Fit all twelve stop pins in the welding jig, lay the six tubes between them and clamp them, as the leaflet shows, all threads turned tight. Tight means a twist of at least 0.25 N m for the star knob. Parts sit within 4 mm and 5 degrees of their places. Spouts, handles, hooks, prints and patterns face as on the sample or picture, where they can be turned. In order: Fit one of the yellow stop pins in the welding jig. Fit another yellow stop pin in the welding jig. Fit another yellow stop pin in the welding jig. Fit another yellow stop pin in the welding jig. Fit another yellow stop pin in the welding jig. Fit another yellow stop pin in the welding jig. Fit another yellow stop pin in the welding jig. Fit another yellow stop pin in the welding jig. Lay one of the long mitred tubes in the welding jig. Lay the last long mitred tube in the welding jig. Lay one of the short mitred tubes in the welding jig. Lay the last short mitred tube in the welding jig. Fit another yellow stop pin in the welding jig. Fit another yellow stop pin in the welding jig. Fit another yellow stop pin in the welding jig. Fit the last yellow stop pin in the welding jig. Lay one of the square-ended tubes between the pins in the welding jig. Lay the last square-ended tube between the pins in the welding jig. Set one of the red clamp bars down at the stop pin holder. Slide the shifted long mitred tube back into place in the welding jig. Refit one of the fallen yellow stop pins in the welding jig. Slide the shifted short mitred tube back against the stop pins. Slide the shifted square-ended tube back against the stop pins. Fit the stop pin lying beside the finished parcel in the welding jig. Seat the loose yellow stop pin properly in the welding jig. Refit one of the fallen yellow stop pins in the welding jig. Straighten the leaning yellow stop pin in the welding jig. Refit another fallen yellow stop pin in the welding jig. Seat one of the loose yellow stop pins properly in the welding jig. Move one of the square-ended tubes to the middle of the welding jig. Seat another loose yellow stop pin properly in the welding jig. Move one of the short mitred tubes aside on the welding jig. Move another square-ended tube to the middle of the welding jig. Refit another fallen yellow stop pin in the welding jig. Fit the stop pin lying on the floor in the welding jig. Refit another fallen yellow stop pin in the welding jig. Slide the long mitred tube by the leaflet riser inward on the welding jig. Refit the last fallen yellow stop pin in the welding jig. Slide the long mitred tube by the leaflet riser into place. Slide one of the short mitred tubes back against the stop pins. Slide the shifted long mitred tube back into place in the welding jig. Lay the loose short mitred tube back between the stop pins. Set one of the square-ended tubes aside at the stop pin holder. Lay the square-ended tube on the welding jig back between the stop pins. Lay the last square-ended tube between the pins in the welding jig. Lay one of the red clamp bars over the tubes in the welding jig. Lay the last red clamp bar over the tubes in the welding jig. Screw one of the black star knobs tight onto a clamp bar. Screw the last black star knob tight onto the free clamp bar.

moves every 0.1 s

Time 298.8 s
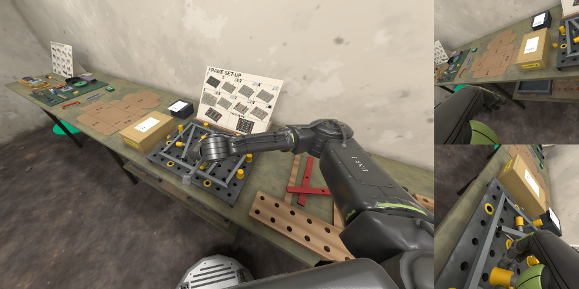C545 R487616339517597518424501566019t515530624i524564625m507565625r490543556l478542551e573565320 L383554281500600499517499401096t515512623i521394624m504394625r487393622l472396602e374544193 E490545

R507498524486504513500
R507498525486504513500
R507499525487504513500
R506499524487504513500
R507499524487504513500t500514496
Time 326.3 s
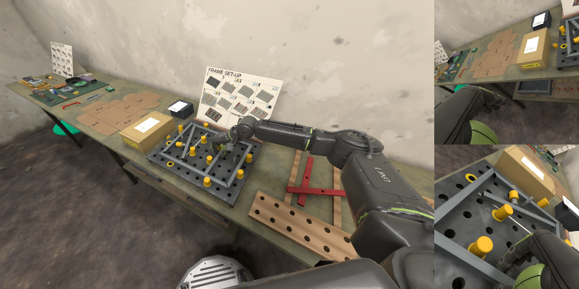C545 R503630363499600500414499552010t515533625i524557626m506558625r489542556l478541551e589570313 L382554281500600499517499401096t515512623i521394624m504394625r487393622l472396602e374544193 E490545

hold
hold
Rt502514496i498493498m499494498
Rt501505499i499498499m500498499
Rt500499500i500501500m500501500
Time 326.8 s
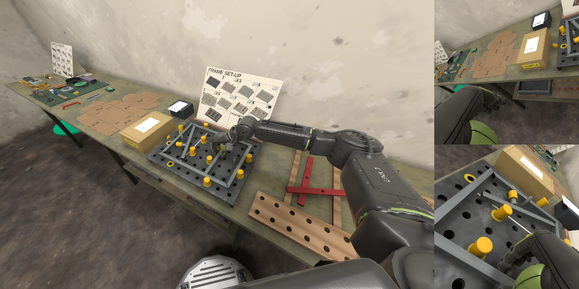C545 R503629363499600500415499552011t515532625i524558626m506559625r489542556l478541551e589570313 L382554281500600499517499401096t515512623i521394624m504394625r487393622l472396602e374544193 E490545

Rt500497500i500503500m500503500
Rt500495500i500505500m500505500
Rt500491499i500512499m500510499r500500503l500499502
Rt501491500i500509500m500507500r500499504l501498505
Rt501491500i500505500r500500505l500499504
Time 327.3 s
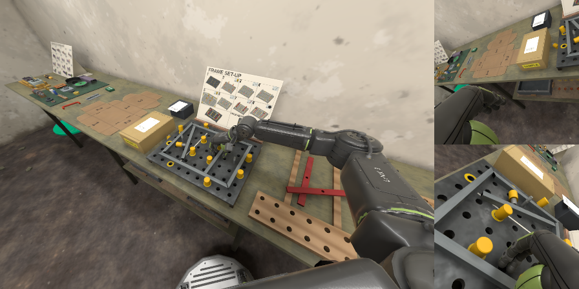C545 R503630363499600500415499552028t515525624i524568625m506568625r490542559l478540553e589570313 L382554281500600499517499401096t515512623i521394624m504394625r487393622l472396602e374544193 E490545

Rt500498500r500500504
Rt500502500r500500503l500500502
R501498499t500504500
R501491499r500500502
R501481500r500500502l501500502e503489501
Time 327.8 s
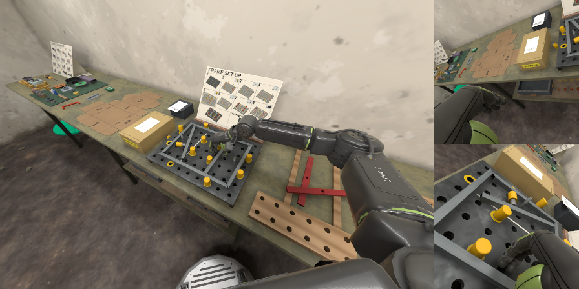C545 R503627363499600500415499552029t515525624i524568626m506568625r490542564l478540557e589570313 L382554281500600499517499401096t515512623i521394624m504394625r487393622l472396602e374544193 E490545

R499468500500502501500e503483502
R497461499500505500500e502481502
R491463499500511500500r500499501l500500501e495482505
R485473500500516500500
R482484500500519500500l500499501
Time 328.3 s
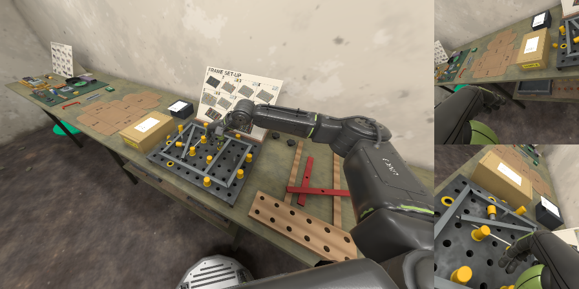C545 R498611364498600500426499567028t515525624i524568626m506568625r490541565l478540559e587561315 L382554281500600499517499401096t515512623i521394624m504394625r487393622l472396602e374544193 E490545

R481490501500519500500r500499501
R481495500500519500500
R482497500500519500500
R483499500500519500500
R482499500500519500500
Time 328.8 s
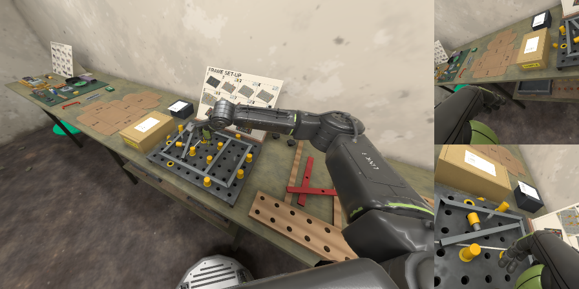C545 R488610364499600500454499589028t515525624i524568626m506568625r490540566l478539560e576560320 L382554281500600499517499401096t515512623i521394624m504394625r487393622l472396602e374544193 E490545

R482499500500519500500
R484500500500518500500
R488501499500513500500e476498504
R493503499500508500500e485498502
R498502500500504500500
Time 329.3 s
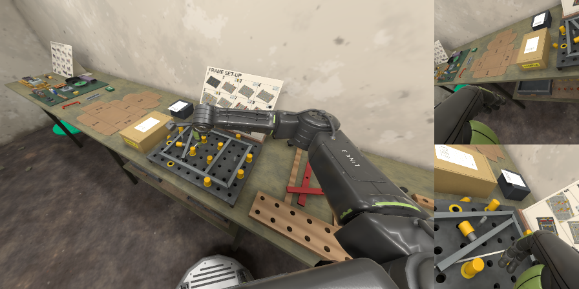C545 R481611364500600500476500597028t515525624i524568626m506568625r490540566l478539560e563560322 L383554281500600499517499401096t515512623i521394624m504394625r487393622l472396602e374544193 E490545

hold
R501499499
hold
hold
B501503498
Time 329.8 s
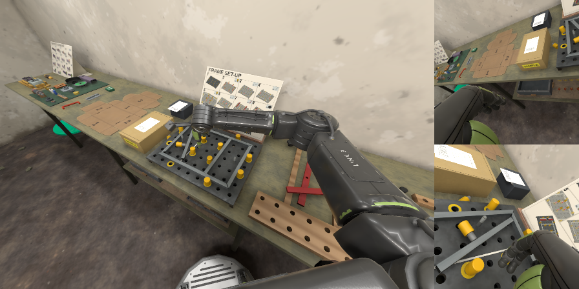C545 R481611365500600500477500597028t515525624i524568626m506568625r490540566l478539560e562560322 L383554281500600499517499401096t515512623i521394624m504394625r487393622l472396602e374544193 E490545

B502509494
B504516490
B505522486
B507529482
B509534478
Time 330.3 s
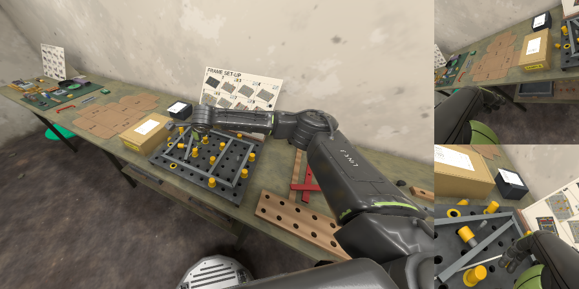C545 R480611365499600500477500597028t515525624i524568626m506568625r490540566l478539560e563560323 L382554281500600499517499401096t515512623i521394624m504394625r487393622l472396602e375544192 E490545

B510539474
B511544471
B512549468
B514552466
B515555464
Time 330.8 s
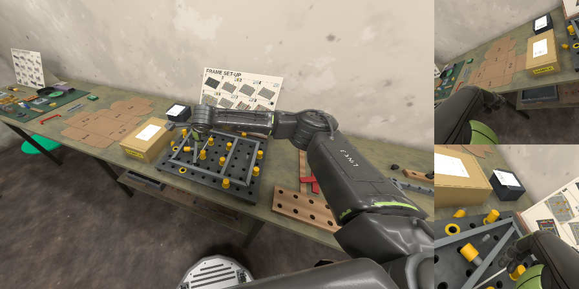C545 R480611365500600500477500597028t515525624i524568626m506568625r490540566l478539560e562560323 L382554281500600499517499401096t515512623i521394624m504394625r487393622l472396602e373544193 E490545

B516557463
B516559462
B516561460
B516561460
B516561460
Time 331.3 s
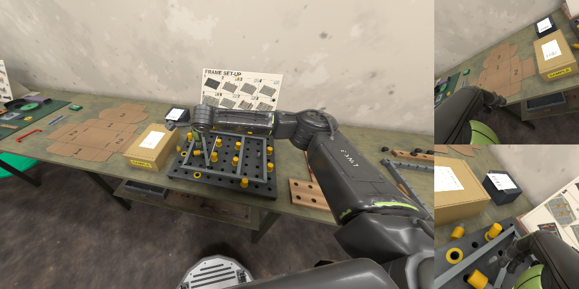C545 R481611365500600500477500597028t515525624i524568626m506568625r490540566l478539560e565560323 L383554281501600499517499401096t515512623i521394624m504394625r487393622l472396602e378544192 E490545

B516560461
B516558462
B515554464
B514552466
B513549468
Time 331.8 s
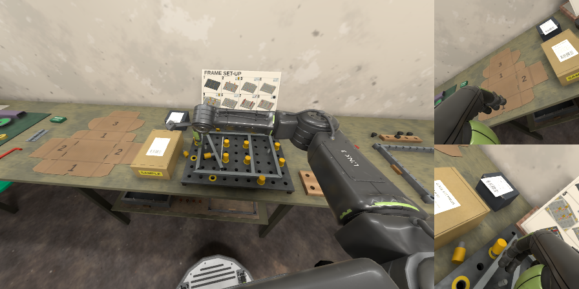C545 R481611365500600500477500597028t515525624i524568626m506568625r490540566l478539560e565560323 L383554281501600499517499401096t515512623i521394624m504394625r487393622l472396602e377544192 E490545

B511545471
B510540474
B509534478
B507528482
B505523485
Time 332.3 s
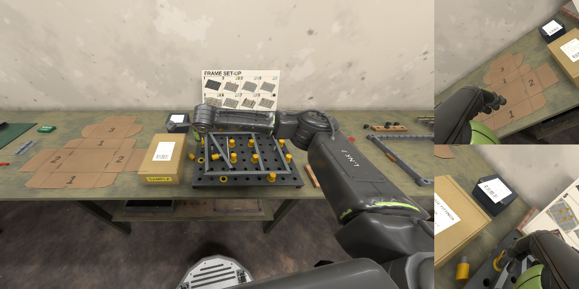C545 R481611365500600500477500597028t515525624i524568626m506568625r490540566l478539560e564560322 L383554281501600499517499401096t515512623i521394624m504394625r487393622l472396602e375544193 E490545

B504516489
B503510493
hold
hold
hold
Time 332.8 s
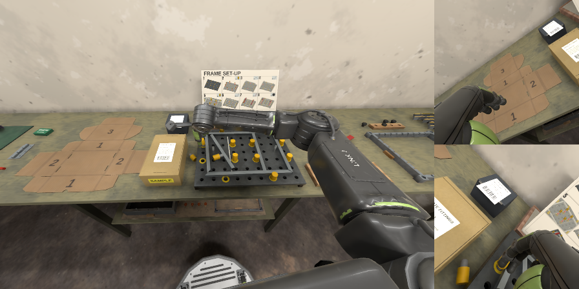C545 R481611364500600500477500597028t515525624i524568626m506568625r490540566l478539560e563560322 L383554281500600499517499401096t515512623i521394624m504394625r487393622l472396602e374544193 E490545

hold
hold
Rt500499500i500501500m500501500
R498500500501503500500t500493500i500507500m500507500
R497500500503506500500
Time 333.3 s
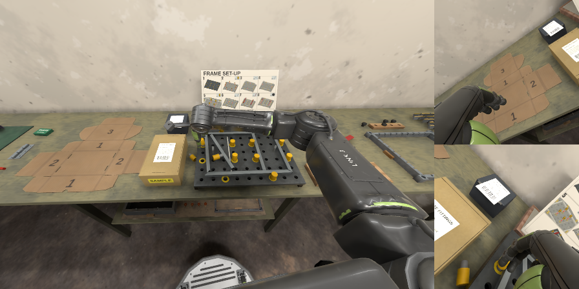C545 R480611365500600501479499598035t515522625i524572626m506572625r490540566l478539560e562560322 L383554281501600499517499401096t515512623i521394624m504394625r487393622l472396602e374544193 E490545

R492502500505510499500
R488503500506514499500
R484504500507516498500
R484505501507517498500
R485509501507516498500
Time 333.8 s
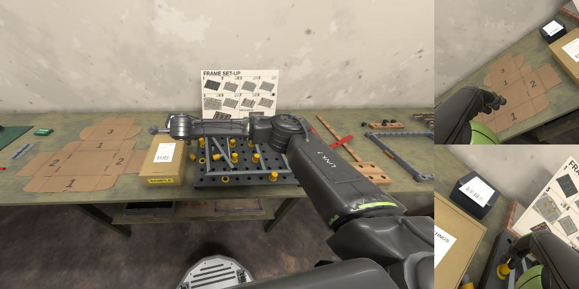C545 R473614366505599512506488599042t515518624i524575626m506575625r490540566l478539560e548562322 L383554281500600499517499401096t515512623i521394624m504394625r487393622l472396602e374544193 E490545

R489514501506513498500
R494518500503508498500
R499520500e489509496
R501521500501501500500e495509497
R501521499e497511497
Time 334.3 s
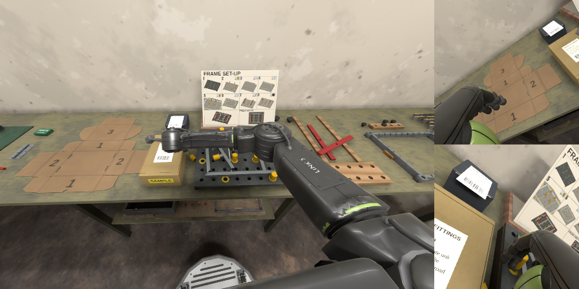C545 R470625366509598515516483597042t515518624i524575626m506575625r490540566l478539560e538567320 L383554281500600499517499401096t515512623i521394624m504394625r487393622l472396602e374543193 E490545

R501519498e497511497
R501515499e497507498
R501508499
hold
hold
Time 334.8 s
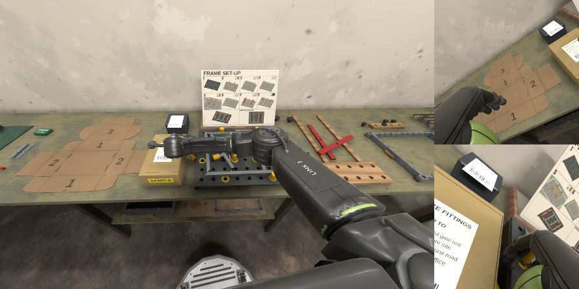C545 R470630366509598516516483597042t515518624i524575626m506575625r490540566l478539560e537570319 L383554281500600499517499401096t515512623i521394624m504394625r487393622l472396602e374544193 E490545

hold
R501503500
R501507500
R501510499
R502510499
